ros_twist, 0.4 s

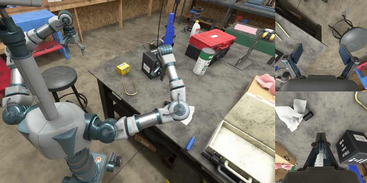R 452 -475 1142, 17 -13 -98, 57 82 -1, 0. L 478 112 1221, 0 0 -100, 0 100 0, 96. Base. Camera -266 -384 1728, 69 6 -72, 15 -99 6

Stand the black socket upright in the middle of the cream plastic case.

right_twist: {linear: {x: -0.006, y: -0.018, z: -0.078}, angular: {x: -0.08, y: -0.03, z: -0.48}}
right_gripper: {position: 0.040}
left_twist: {linear: {x: 0.000, y: -0.008, z: 0.001}, angular: {x: 0.00, y: 0.00, z: 0.00}}
left_gripper: {position: 0.096}
cmd_vel: {linear: {x: 0.000, y: -0.005}, angular: {z: -0.001}}
